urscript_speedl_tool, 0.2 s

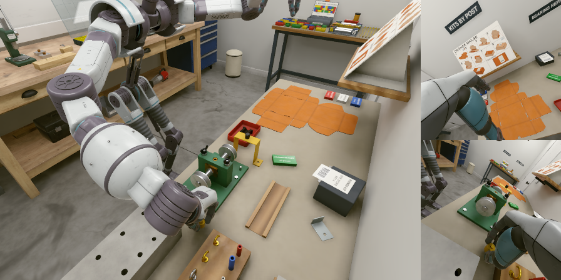R -27 613 383, 1 100 0, 56 0 83, 17, tips 22 39 153, 33 76 155, 8 75 155. L 293 194 1153, 0 100 0, -91 0 42, 119, tips 22 14 152, 30 -130 154, 6 -130 154. Base. Camera 656, 0 63 78, 100 0 0

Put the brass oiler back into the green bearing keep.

speedl(in_tool([0.013, 0.037, -0.135, 0.00, 0.00, 0.00]), a=5) # right
rq_move(251) # right
set_thumb([0.000, 0.000, 0.000]) # right
set_index([0.000, 0.000, 0.000]) # right
set_middle([0.000, 0.000, 0.000]) # right
speedl(in_tool([0.000, 0.000, 0.000, 0.00, 0.00, 0.00]), a=5) # left
rq_move(0) # left
set_thumb([0.000, 0.000, 0.000]) # left
set_index([0.000, 0.000, 0.000]) # left
set_middle([0.000, 0.000, 0.000]) # left
set_base([0.000, 0.000, 0.00])
